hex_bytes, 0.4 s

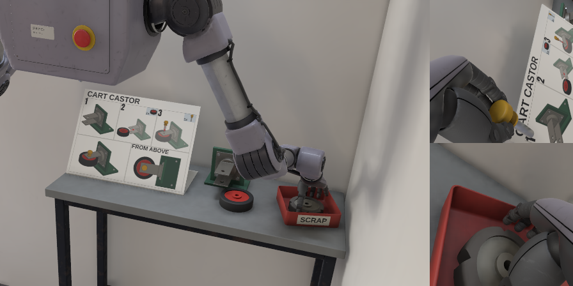R 346 710 1279, -1 100 0, 41 0 91, 96, tips 15 -23 117, 27 116 118, 5 119 118, -17 118 114, -42 112 96. L -414 373 1517, 0 100 0, -89 0 -46, 5, tips 15 -38 122, 22 -63 125, 5 -53 124, -11 -53 122, -30 -55 110. Base. Camera 744, 3 38 92, 100 -9 0

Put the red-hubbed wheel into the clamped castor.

8787DD55280080080000080080D8058008008008007EA80B7FF7F4805800800800800800800800800800FFF800800800800800800800800800800800800800800800800800800
